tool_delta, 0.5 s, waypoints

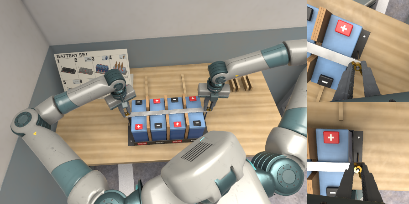R 216 881 533, 0 100 0, 100 0 -8, 17. L -188 882 517, 0 100 0, -84 0 -54, 17. Base. Camera 1072, -5 84 55, 100 6 0

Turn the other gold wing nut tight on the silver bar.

R501500500500501504483 L500500500500500502483 B500500500
